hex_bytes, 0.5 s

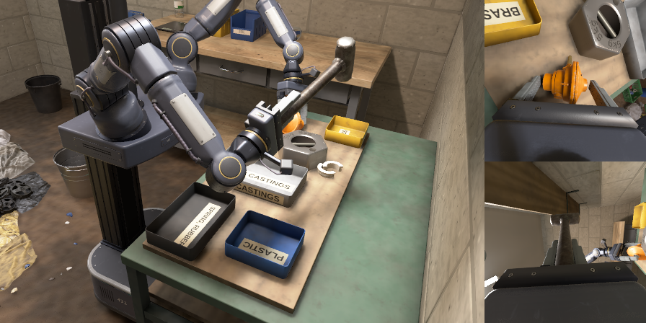R 125 329 740, 63 -37 68, 20 93 32, 25. L 193 563 1125, 2 82 -57, -77 -35 -53, 98. Base. Camera 1501, 2 55 84, 100 -4 0

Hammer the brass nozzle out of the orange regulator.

800800800800800800FFF8018028038187F3807791800800800
